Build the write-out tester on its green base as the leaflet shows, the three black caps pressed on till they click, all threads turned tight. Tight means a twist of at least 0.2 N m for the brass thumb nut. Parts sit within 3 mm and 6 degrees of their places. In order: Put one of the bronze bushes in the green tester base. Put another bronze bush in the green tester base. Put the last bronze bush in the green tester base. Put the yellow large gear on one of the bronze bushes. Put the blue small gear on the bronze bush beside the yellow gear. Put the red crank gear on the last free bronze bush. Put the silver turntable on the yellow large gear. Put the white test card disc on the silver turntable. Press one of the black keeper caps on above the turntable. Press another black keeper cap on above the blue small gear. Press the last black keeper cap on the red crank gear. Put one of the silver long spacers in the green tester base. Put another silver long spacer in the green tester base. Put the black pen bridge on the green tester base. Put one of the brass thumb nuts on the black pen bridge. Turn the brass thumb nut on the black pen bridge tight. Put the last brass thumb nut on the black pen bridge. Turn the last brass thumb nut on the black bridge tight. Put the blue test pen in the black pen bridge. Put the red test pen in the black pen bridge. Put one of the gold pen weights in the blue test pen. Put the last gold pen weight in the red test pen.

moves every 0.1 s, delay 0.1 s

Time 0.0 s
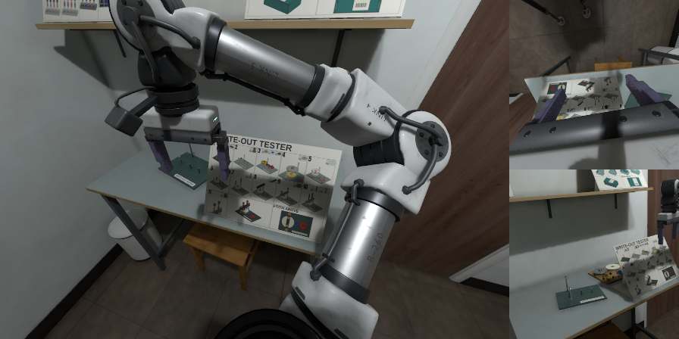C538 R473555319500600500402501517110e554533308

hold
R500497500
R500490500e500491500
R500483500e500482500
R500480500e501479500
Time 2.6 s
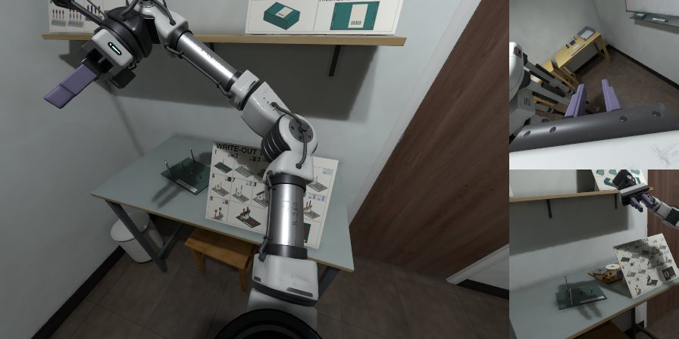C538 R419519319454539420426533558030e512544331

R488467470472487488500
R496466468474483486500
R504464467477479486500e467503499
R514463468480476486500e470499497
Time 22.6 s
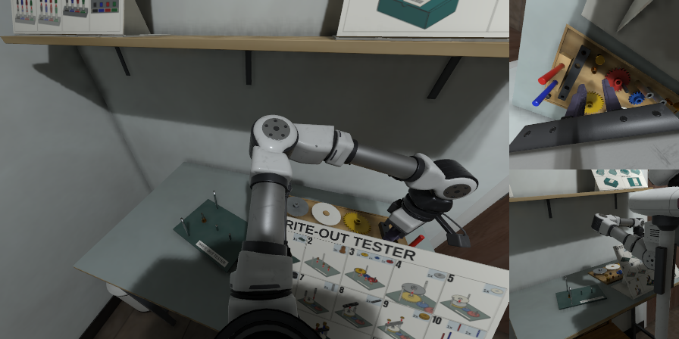C538 R600616318501600500410501457030e511541329

Re504472485
hold
hold
hold
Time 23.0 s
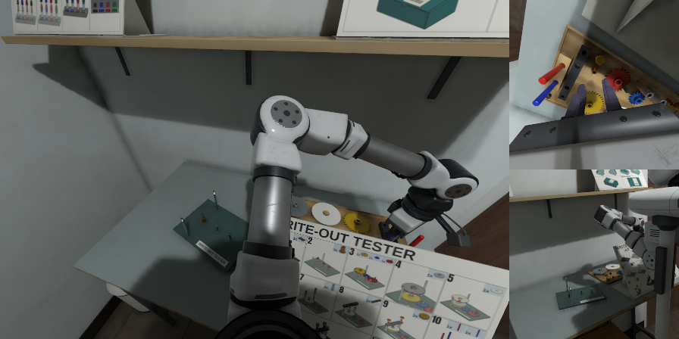C538 R600616318501600500410501457030e512534325

R499508500e500507504
R500516500e500519511
R501524499e500532516
R501528499e500538517
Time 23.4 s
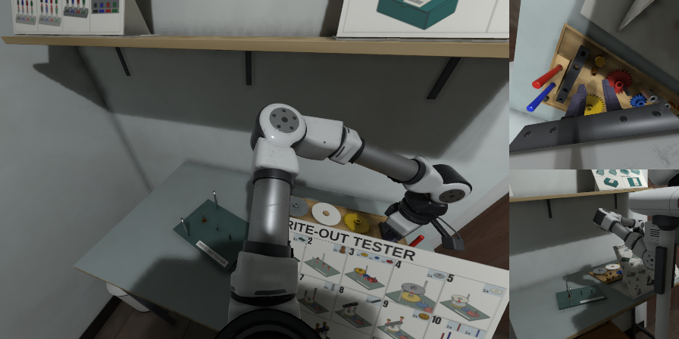C538 R600622318501600500410501457030e512541330

R500528499e500538515
R500525499
R500522499
R500518500
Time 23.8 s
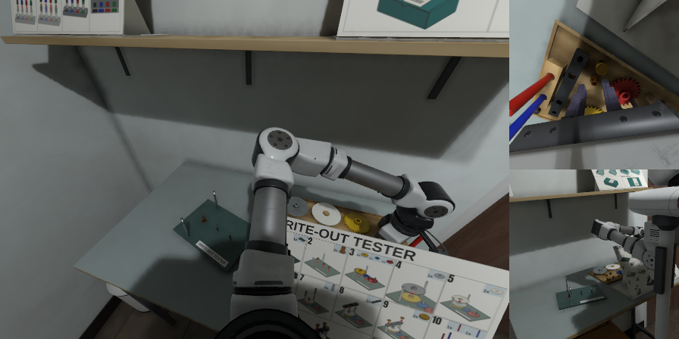C538 R600633317501600500410501457030e513553334

R500513500499500500500
R500509500
hold
hold
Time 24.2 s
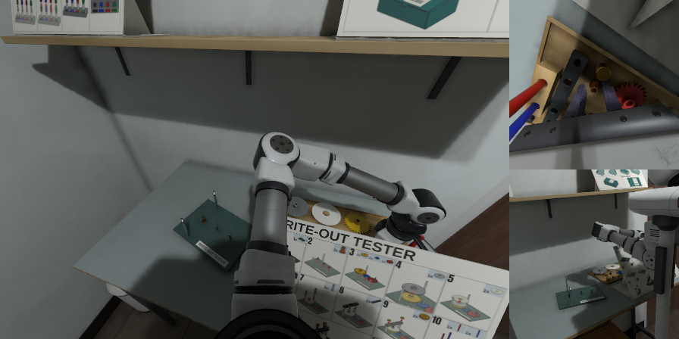C538 R600638317501600499410500457030e513555334

R500500500
hold
hold
R500500500500500500470
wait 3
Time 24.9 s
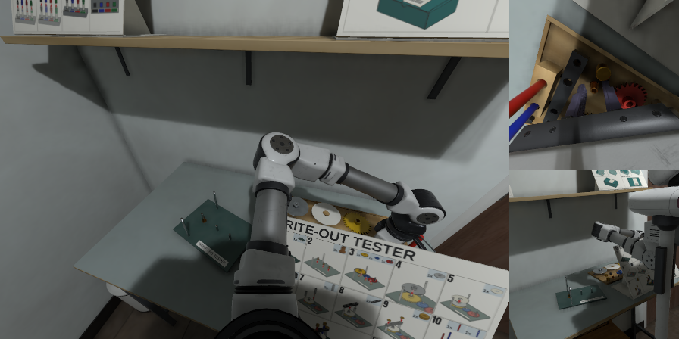C538 R600638317501600499410501457019e513555334

hold
hold
R500494500
R500485500
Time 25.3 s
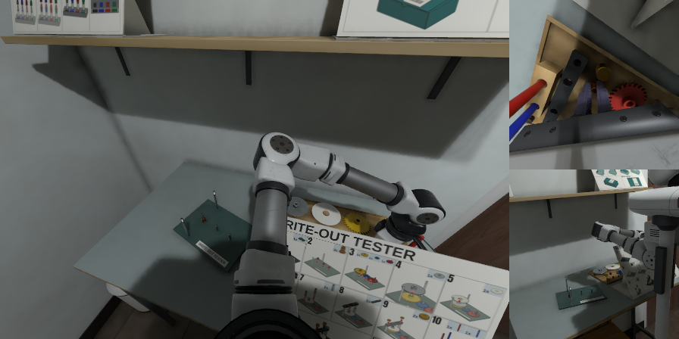C538 R600638317501600499410500457011e513555334

R495475502
R487465505e480492499
R475465509500501500500e467499501
R463475514500502501500e459498499
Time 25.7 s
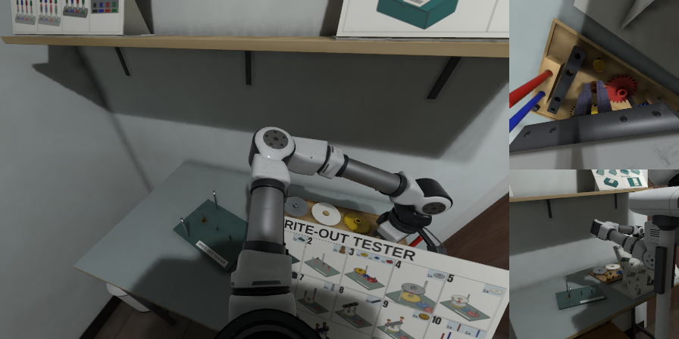C538 R596625319502600499410501457011e504552334

R455486516500503501500
R453494517500504501500
R452499518500503500500
R452501518500503500500
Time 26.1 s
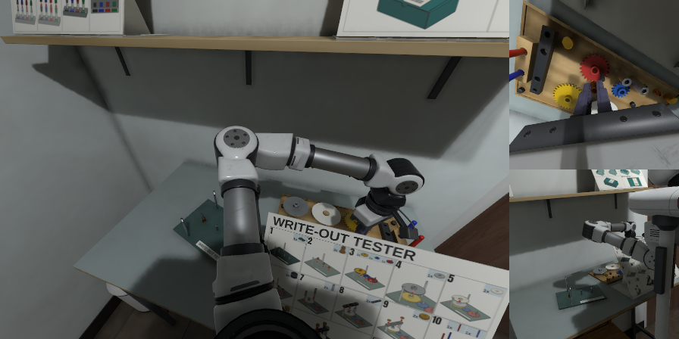C538 R577620326501600500408501462011e483551331

R452501517500503501500
R451502515500502501500
R450502513500502500500
R450502511500503500500
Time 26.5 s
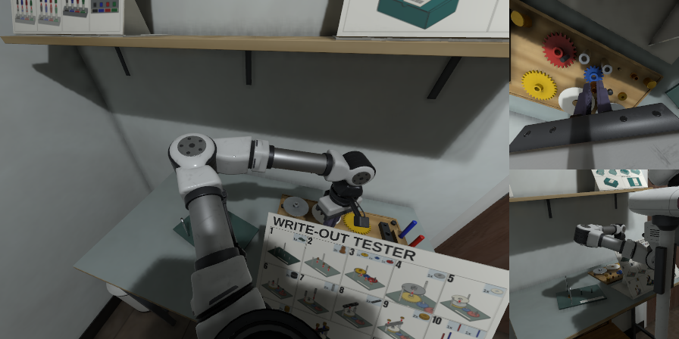C538 R555620333501600500406501465011e462553323

R450501509
R449501508500502501500
R449502507500502501500
R449502506500503501500
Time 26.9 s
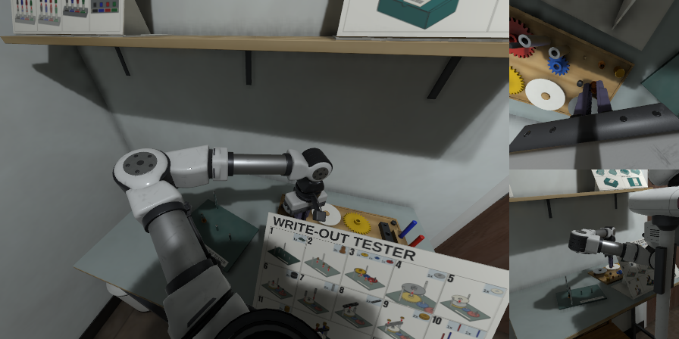C538 R533621337501600500405501469011e443555310

R449501505500503500500
R449501504499503500500
R449502503499503501500
R449502503500503501500
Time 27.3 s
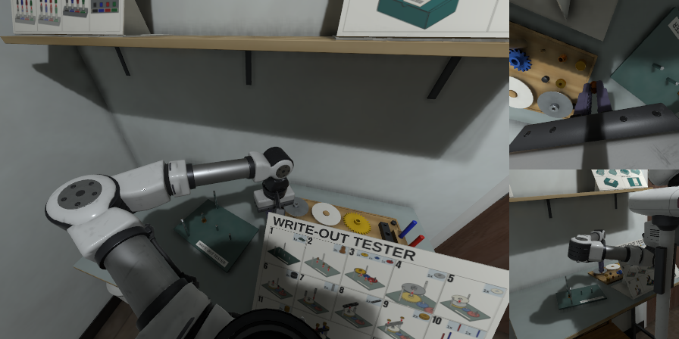C538 R511621339501600500404501473011e429559293

R449502502500503500500
R449501501500503500500
R451501501500503501500
R454501501500503501500
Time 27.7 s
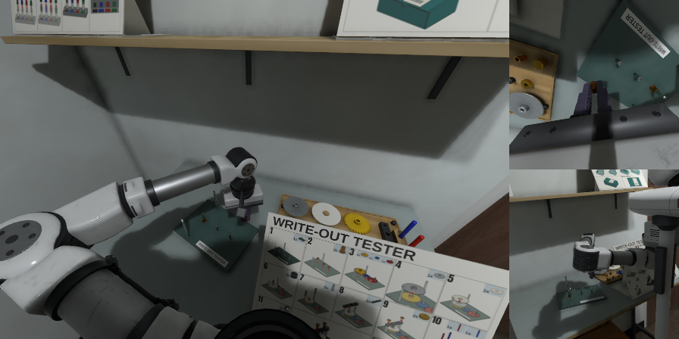C538 R488622340501600500403502478011e421562276

R460502500500503500500
R467501499
R475501500500501501500
R483500500
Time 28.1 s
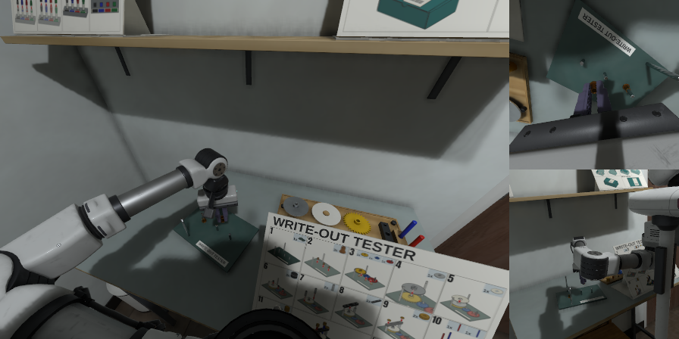C538 R472623340501600501402502481011e417564266

R490500500
hold
hold
hold
